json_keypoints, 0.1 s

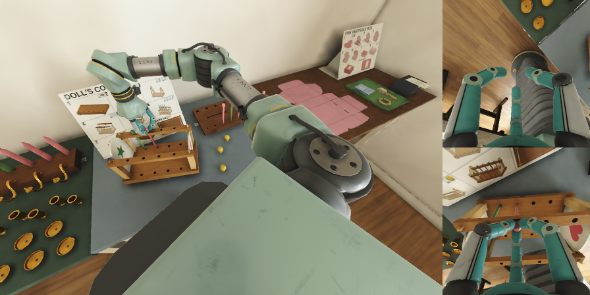R 575 -130 169, 0 -1 -100, -94 -34 1, 9, tips 0 -11 146, 12 7 146, -11 7 146. L 339 369 321, 0 0 -100, 81 -58 0, 38, tips 0 27 146, 24 -14 147, -23 -14 147. Base. Head -46 54. Camera 77 -50 609, 40 -42 -81, -72 -70 0
{"right": {"points": [575.9, -128.4, 288.9, 589.0, -124.7, 168.8, 562.0, -134.5, 169.0], "thumb": [0.0, -11.1, 145.7], "index": [11.7, 6.8, 145.5], "middle": [-10.6, 6.6, 145.7]}, "left": {"points": [338.9, 369.1, 440.7, 362.7, 351.8, 320.7, 315.2, 385.7, 320.6], "thumb": [0.0, 27.4, 146.3], "index": [23.7, -13.9, 146.5], "middle": [-22.9, -13.5, 146.5]}, "base": [0.0, 0.0, 0.000], "head": [-0.799, 0.948]}

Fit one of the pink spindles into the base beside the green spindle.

{"right": {"points": [575.9, -128.4, 289.2, 584.9, -126.2, 169.1, 566.1, -133.0, 169.3], "thumb": [0.0, -10.2, 145.2], "index": [10.2, 5.8, 144.5], "middle": [-9.2, 5.6, 144.8]}, "left": {"points": [338.9, 369.0, 440.7, 362.7, 351.7, 320.7, 315.0, 385.8, 320.6], "thumb": [0.0, 27.8, 146.5], "index": [24.0, -13.9, 146.6], "middle": [-23.2, -13.8, 146.7]}}
